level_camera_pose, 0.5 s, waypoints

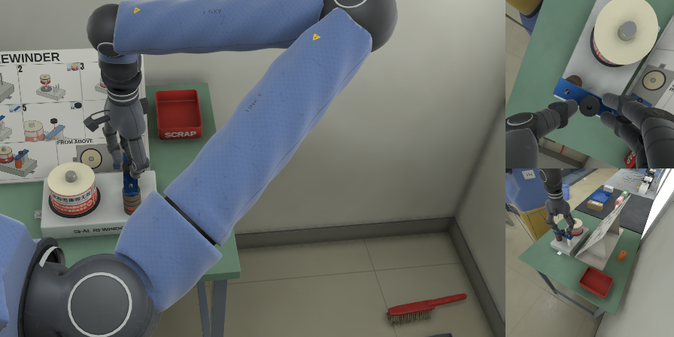R -192 1053 1031, 0 100 -1, -53 1 85, 34, tips 0 -29 177, 15 27 178, -15 27 178. Camera 1203, 5 71 70, 100 -7 0
R452763508500600499447501585034t500500500i500500500m500500500

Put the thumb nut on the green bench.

R452764508500600499446501584020t500505500i500490500m500490500
